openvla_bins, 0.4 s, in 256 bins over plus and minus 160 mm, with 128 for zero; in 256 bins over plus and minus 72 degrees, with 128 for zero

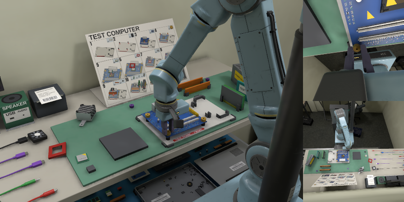R 47 96 968, 2 86 51, 84 -29 46, 16. Base. Camera 625, -2 -86 -50

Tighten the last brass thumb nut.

127 125 133 130 201 171 34 128 128 128
